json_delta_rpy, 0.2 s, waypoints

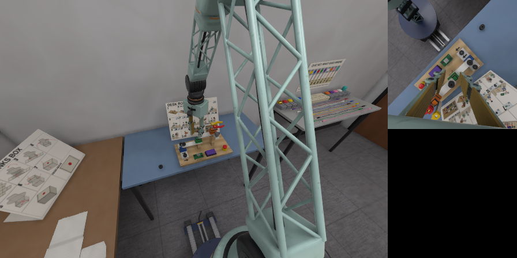R 684 -37 209, 0 -2 -100, 79 61 -1, 47. Base. Camera 60 184 826, 71 -23 -66, -31 -95 0

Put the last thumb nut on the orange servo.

{"arm": {"position": {"x": -9.2, "y": 54.0, "z": -16.3}, "rotation": {"roll": 1.3, "pitch": 0.3, "yaw": 18.0}}}
